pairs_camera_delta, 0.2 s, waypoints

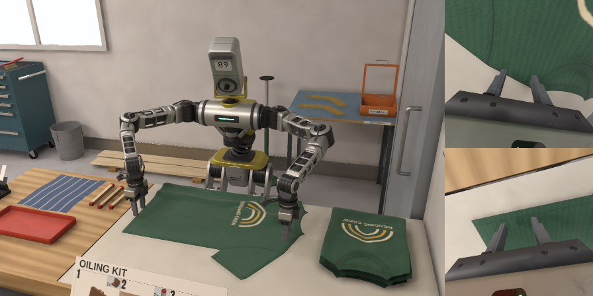R -349 259 1649, 4 92 40, 31 -39 87, 50. L 240 316 1462, 4 91 41, 32 -40 86, 50. Base. Camera 1729, -4 -91 -40

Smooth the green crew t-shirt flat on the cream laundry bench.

R: position x=+1 y=+8 z=+3 | L: position x=+0 y=+7 z=+4 rotation rx=-0.1 ry=+0.0 rz=+0.0 | base forward=+0 left=+0 turn_left=+0.0
